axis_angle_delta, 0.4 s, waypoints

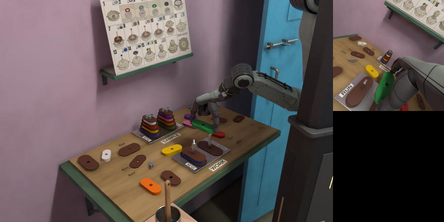R 188 315 153, -5 10 -99, 86 51 1, 69, tips 20 -3 149, 19 115 151, 8 53 77, -13 51 68. Base. Camera -810 751 777, 85 -24 -46, -28 -96 -2

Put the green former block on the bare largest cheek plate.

position: 0.5 -3.6 -0.8; rotation: -0.10 0.00 -0.99 5.6; gripper: 5.4; thumb: 0.1 2.4 0.2; index: 0.1 -2.2 0.3; middle: 0.0 0.0 0.0; ring: 0.0 0.0 0.0
base: 0.0 0.0 -0.1
